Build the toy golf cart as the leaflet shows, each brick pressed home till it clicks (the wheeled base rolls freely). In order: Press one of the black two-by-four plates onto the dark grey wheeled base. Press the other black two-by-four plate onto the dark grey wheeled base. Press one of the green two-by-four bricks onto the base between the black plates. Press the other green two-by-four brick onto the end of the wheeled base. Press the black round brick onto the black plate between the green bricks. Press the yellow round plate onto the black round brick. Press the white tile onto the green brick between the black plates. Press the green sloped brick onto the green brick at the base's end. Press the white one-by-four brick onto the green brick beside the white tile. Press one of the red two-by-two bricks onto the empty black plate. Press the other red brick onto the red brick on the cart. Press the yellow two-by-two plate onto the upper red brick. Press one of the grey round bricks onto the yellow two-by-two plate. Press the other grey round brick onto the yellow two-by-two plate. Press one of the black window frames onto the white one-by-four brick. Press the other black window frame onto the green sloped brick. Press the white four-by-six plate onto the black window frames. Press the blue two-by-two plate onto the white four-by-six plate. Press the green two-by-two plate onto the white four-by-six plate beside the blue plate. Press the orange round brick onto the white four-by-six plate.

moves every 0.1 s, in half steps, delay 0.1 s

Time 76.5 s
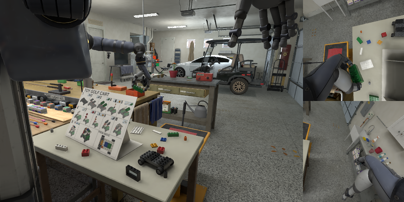C514 R556497347500600500592500540096t515488623i521606624m504606625r487607622l472604602e497438265 L483551507451587493413451496038t516489624i515417625m506455563r490457556l478458551e406485515

Le504476503
L500500500e504476503
Le506476503
Le508474503
Le506478503
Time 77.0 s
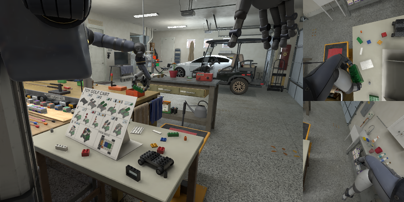C514 R555497347500600500592500540096t515488623i521606624m504606625r487607622l472604602e497438265 L483551508451587493413451496038t516489624i515417625m506455563r490457556l478458551e408479515

Re500500500 Le508476501
Re500500500 Le508474501
Le508474499
hold
Lt501470494
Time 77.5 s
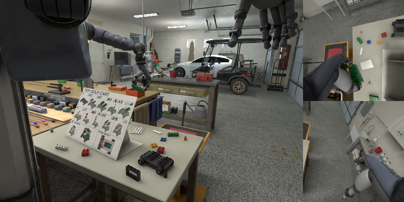C514 R556497347500600500592500540096t515488623i521606624m504606625r487607622l472604602e497438265 L483551508451587493413451496038t516489624i515417625m506455563r490457556l478458551e410472516

hold
hold
L516500478504494503500
L535502451510488504500e551486501
L553508420511484504500e582484498
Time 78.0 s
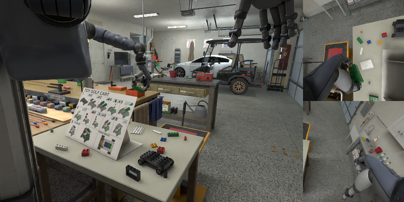C514 R555497347500600500592500540096t515488623i521606624m504606625r487607622l472604602e497438265 L484551506451587493413450494038t515489624i515417625m506455563r490457556l478458551e412471516

L563514397513482504500e607484490
L559524384514480502500
L549532381513478498500
L539540381511476496500
L531546384511476494500e611520459
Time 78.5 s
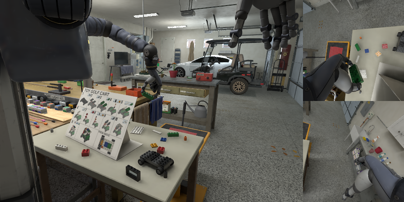C514 R556497347500600500592500540096t515488623i521606624m504606625r487607622l472604602e496439265 L497555482449586496417450475038t515489624i515417625m506455563r490457556l478458551e439468512

L524552384510474490500e609528448
L520558384509474485500
L516564387509474481500
L511566388510472479500
L507570392510470475500e578578414
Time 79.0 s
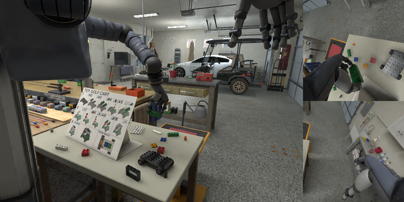C514 R556497347500600500592500540096t515488623i521606624m504606625r487607622l472604602e497438265 L506572447460592494422463450038t515489624i515417625m506455563r490457556l478458551e467479498

L506574394511470471500e571586399
L508578396512472468500e542616398
L507580402512472466500e507644402
L503570425509476471500e492618415
L502554452508482479500e494574432
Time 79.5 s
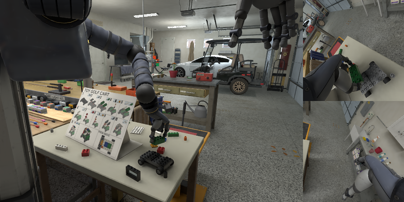C514 R556497347500600500592500540096t515488623i521606624m504606625r487607622l472604602e497438265 L509593418487599497432489428038t515489624i515417625m506455563r490457556l478458551e481508472

L504536474504490487500e493542458
L502524488501496492500e487530480
L501514496e487522494
L500508500e488516500
hold
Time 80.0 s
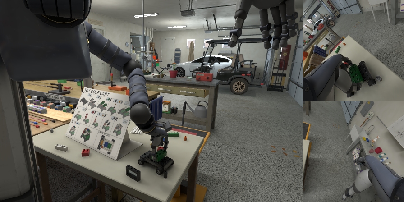C514 R556497347500600500592500540096t515488623i521606624m504606625r487607622l472604602e497438265 L511602410499600500438500422038t515489624i515417625m506455563r490457556l478458551e479521461

hold
hold
L500500502500500498500
L497500504499502496500
L495502505495502493500
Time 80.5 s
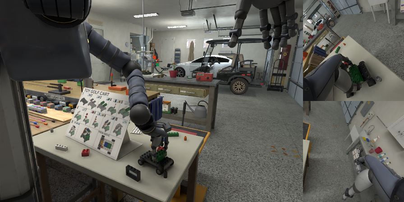C514 R556497347500600500592500540096t515488623i521606624m504606625r487607622l472604602e497438265 L511603411500600500438500422038t515489624i515417625m506455563r490457556l478458551e478522462

L495504505492500488500e480512521
L495506503492500488500
L496504501e481516513
L497502504e486512508
L499504504
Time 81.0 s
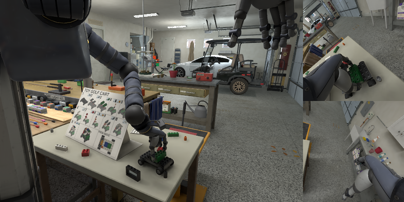C514 R555497347500600500592500540096t515488623i521606624m504606625r487607622l472604602e497438265 L510604411507600495437501422038t515489624i515417625m506455563r490457556l478458551e474525466

L500504502
L498502502
L500502502503500505500
L502504500508500512500
L505504497510500512500
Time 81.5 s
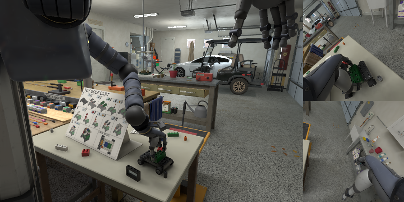C514 R555497347500600500592500540096t515488623i521606624m504606625r487607622l472604602e497438265 L509605412504600497437500422038t515489624i515417625m506455563r490457556l478458551e473525466

L503506496
L500510500
L498514502
L495518503
L495522503
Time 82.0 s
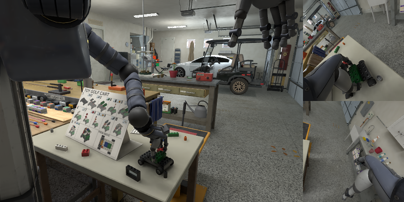C514 R555497347500600500592500540096t515488623i521606624m504606625r487607622l472604602e497438265 L510605411501600500437501422038t515489624i515417625m506455563r490457556l478458551e474526463

L495526503
L496528501
L493530503
L491528503
L491530503
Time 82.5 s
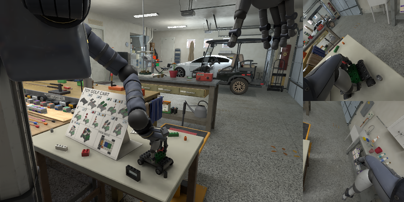C514 R555497347500600500592500540096t515488623i521606624m504606625r487607622l472604602e497438265 L510607412501600501437501422038t514489624i514417625m506455563r490457556l478458551e473527462

L491530503
L494524501
L492526501
L492532501
L491536503
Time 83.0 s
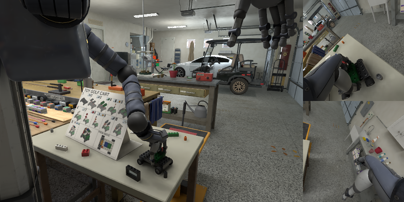C514 R555497347500600500592500540096t515488623i521606624m504606625r487607622l472604602e497438265 L509609412502600501437502422038t514489624i515417625m506455563r490457556l478458551e473528462

L504500503500500500500
hold
hold
hold
hold
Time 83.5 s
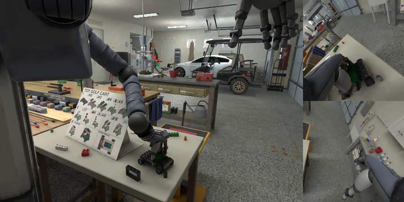C514 R556497347500600500592500540096t515488623i521606624m504606625r487607622l472604602e496438265 L510610412502600501437502422038t515489624i515417625m506455563r490457556l478458551e472528462

hold
L498496500
L498492498
hold
hold
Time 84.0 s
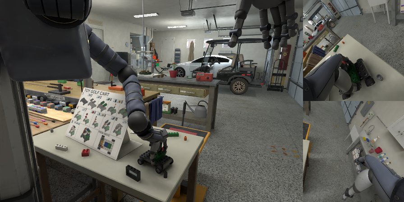C514 R556497347500600500592500540096t515488623i521606624m504606625r487607622l472604602e496438265 L510609412502600501437502422038t515489624i515417625m506455563r490457556l478458551e472528462

hold
hold
hold
L502486500
L500472500
L500468502
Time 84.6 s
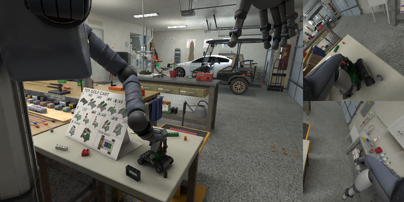C514 R556497347500600500592500540096t515488623i521606624m504606625r487607622l472604602e497438265 L510608412502600501437502422038t515489624i515417625m506455563r490457556l478458551e473528462

L500474502e509486508
L500486502499500504500
L500496500497500506500
hold
hold
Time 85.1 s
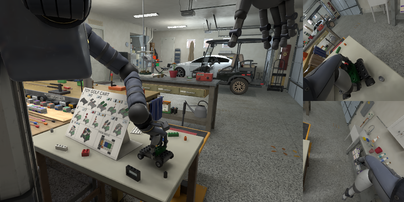C514 R556497347500600500592500540096t515488623i521606624m504606625r487607622l472604602e497438265 L510602412500600500437500422038t515489624i515417625m506455563r490457556l478458551e474525465

hold
L500506500
L500512500
L500518500
L500520500
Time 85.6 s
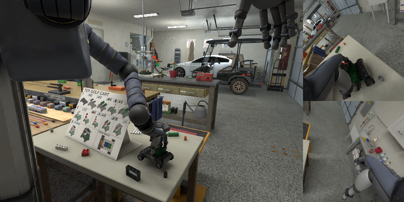C514 R556497347500600500592500540096t515488623i521606624m504606625r487607622l472604602e497438265 L510604412500600500437500422038t515489624i515417625m506455563r490457556l478458551e474526464

L498520500
L498518502
L500514500
L500508500
L500504500
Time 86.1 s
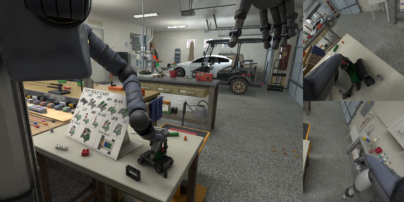C514 R556497347500600500592500540096t515488623i521606624m504606625r487607622l472604602e497438265 L510609412500600500437500422038t515489624i515417625m506455563r490457556l478458551e472528463

L500504500
hold
hold
hold
hold
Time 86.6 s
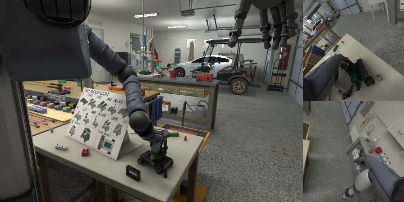C514 R555497347500600500592500540096t515488623i521606624m504606625r487607622l472604602e497438265 L510609412500600500437500422038t515489624i515417625m506455563r490457556l478458551e472528462

L500502502t502477497i502523497
Lt501492500i501508500
Lt500501500i500499500
Lt500502500i500498500
Lt500502500i500497500
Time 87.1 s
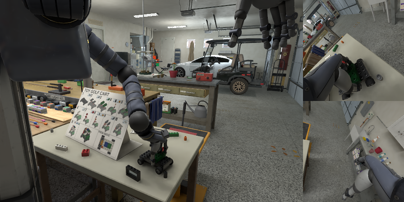C514 R555497347500600500592500540096t515488623i521606624m504606625r487607622l472604602e497438265 L510610412500600500437500422041t515492624i515416625m506455563r490457556l478458551e472528462

L500500500t500503500i500496500
Lt500508500i500493500m500501505r500502504l500501501
Lt500506500i500495500l501502505
Lt500503500m500501510r500502507l500501504
Lt500499500m500500508l500501503
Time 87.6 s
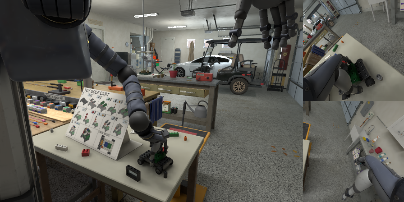C514 R556497347500600500592500540096t515488623i521606624m504606625r487607622l472604602e497438265 L510610412500600500437500422052t515499624i515409625m506457567r490459559l479460554e472528462

Lm500500507r500500504l500500502
Lm499498507r500500502
Lr500500502l500500502
L500498500r500500502
L500496502m500499503l500500502
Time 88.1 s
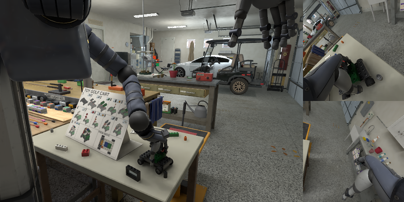C514 R555497347500600500592500540096t515488623i521606624m504606625r487607622l472604602e497438265 L510609412500600500437500422051t515498624i515408625m506456576r490460565l478460557e472528462

L500490502l501500501e506490503
L500482502m500499502l501500501
L500478500m500501496
L500478500
L500484500m500501496
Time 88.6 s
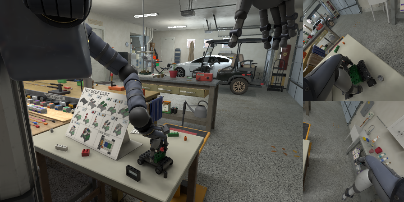C514 R556497347500600500592500540096t515488623i521606624m504606625r487607622l472604602e497438265 L510606412500600500437500422051t515498624i515408625m506455579r490460566l479461559e473526464

L500494500
hold
hold
L500490500
L502482502
L508484512
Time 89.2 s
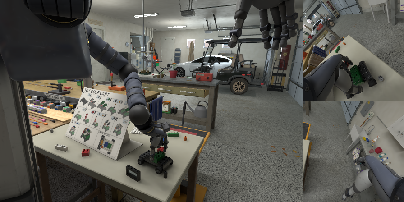C514 R556497347500600500592500540096t515488623i521606624m504606625r487607622l472604602e497438265 L510603412500600500437500422051t515498624i515408625m506456575r490460566l479461559e473525464

L517490521
L522496526
L522500526e505486515
L520500526e506486513
L520498524
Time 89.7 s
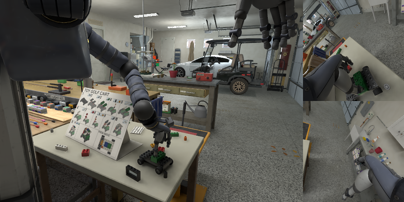C514 R556497347500600500592500540096t515488623i521606624m504606625r487607622l472604602e497438265 L514601417500600500437500422051t515498624i515408625m506456575r490460566l479461559e474522468

L511500516
hold
hold
hold
L500502498
L500506498
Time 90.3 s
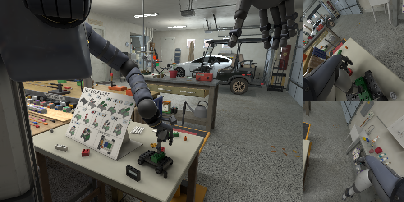C514 R556497347500600500592500540096t515488623i521606624m504606625r487607622l472604602e497438265 L517601421500600500437500422051t515498624i515408625m506456575r490460566l479461559e474521470

L500508500
L498510502t500501500
L495516503
L493520503
L494522501
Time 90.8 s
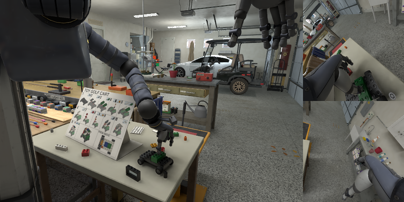C514 R555497347500600500592500540096t515488623i521606624m504606625r487607622l472604602e497438265 L517601421500600499437499422052t515499624i515408625m506456575r490460566l479461559e474521470

L494526501t501499500
L492530501
L489534502t501498501
L487538502t501498501
L502500500500500500500t501498501
